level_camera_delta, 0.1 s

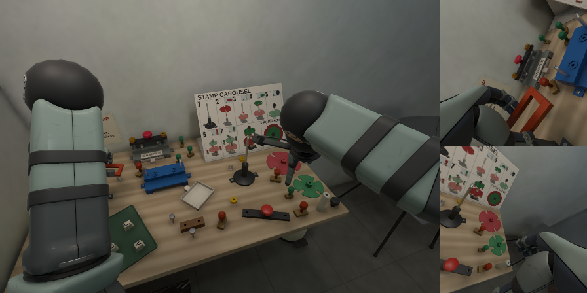R 187 374 371, 0 100 0, 55 0 83, 81, tips 13 -10 103, 18 89 104, 3 90 105, -11 90 102. L -387 503 500, -17 97 16, 3 17 -99, 39, tips 13 -13 104, 20 -65 105, 5 -65 105, -9 -36 47. Base. Camera 1475, 0 63 78, 100 0 0

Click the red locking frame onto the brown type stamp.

R500500500500500500500 L447502486503483501485t502471492i499513497m500513496r500500500 B500500500
